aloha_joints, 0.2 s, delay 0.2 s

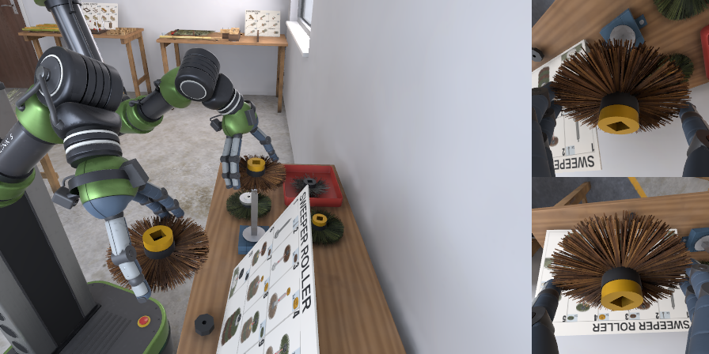R joints -17 11 120 -40 -103 -104, 561 -141 273, 35 13 -93, -34 94 0, 126, tips 0 -76 145, 12 75 146, -12 75 146. L joints -12 11 113 -38 -95 -101, 590 171 233, 35 -12 -93, 32 95 0, 126, tips 0 75 145, 12 -73 145, -12 -74 146. Torso joints 703. Base. Camera 802 -397 601, -26 80 -54, 94 33 3
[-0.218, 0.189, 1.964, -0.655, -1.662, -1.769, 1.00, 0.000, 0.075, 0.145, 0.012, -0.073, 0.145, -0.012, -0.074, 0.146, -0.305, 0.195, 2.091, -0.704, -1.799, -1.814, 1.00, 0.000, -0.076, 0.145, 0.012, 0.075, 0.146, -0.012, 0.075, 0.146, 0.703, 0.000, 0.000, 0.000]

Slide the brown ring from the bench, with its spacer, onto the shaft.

[-0.222, 0.126, 1.955, -0.661, -1.575, -1.675, 0.93, 0.000, 0.055, 0.151, 0.012, -0.050, 0.150, -0.012, -0.061, 0.150, -0.305, 0.195, 2.092, -0.704, -1.799, -1.815, 0.94, 0.000, -0.057, 0.151, 0.012, 0.064, 0.150, -0.012, 0.058, 0.151, 0.703, 0.000, 0.000, 0.000]
